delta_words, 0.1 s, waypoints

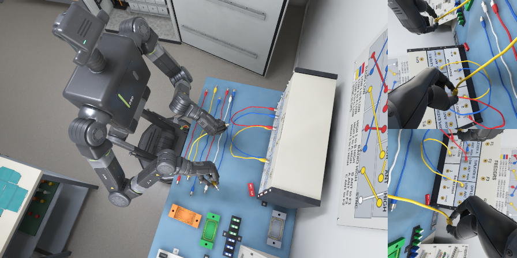R -31 959 113, 42 63 -65, 85 -2 53, 2, tips 13 35 124, 16 58 126, 7 45 63, -10 43 56, -22 42 51. L 15 969 358, 74 63 25, -33 1 94, 1, tips 13 -35 124, 16 -58 126, 7 -45 63, -10 -43 56, -22 -41 51. Base. Camera 1150, -11 93 34, 99 12 0

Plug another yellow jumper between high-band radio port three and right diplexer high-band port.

R right 31 up 10 near 15 ccw 14 close 2t503517494i502485495m500500501r500500501l500499500 L right 2 up 6 near 75 cw 14 tipleft 1 close 1t503483494i503517494m500500500r500500500l500500500 B500500500
